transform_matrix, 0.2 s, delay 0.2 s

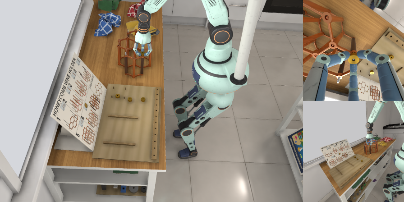R 374 -68 171, 0 0 -100, 18 98 0, 20, tips 0 -18 145, 17 8 146, -15 9 145. Base. Camera 570 1184 1189, -14 -65 -75, -99 15 6
matrix: -0.984 0.176 -0.003 0.374 0.176 0.984 -0.002 -0.068 0.003 -0.003 -1.000 0.171; gripper: 0.020; thumb: 0.000 -0.018 0.145; index: 0.017 0.008 0.146; middle: -0.015 0.009 0.145
base: 0.000 0.000 0.000

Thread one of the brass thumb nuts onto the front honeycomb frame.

matrix: -0.514 0.858 -0.004 0.374 0.858 0.514 0.000 -0.068 0.002 -0.003 -1.000 0.171; gripper: 0.005; thumb: 0.001 -0.010 0.142; index: 0.007 0.006 0.142; middle: -0.005 0.001 0.140
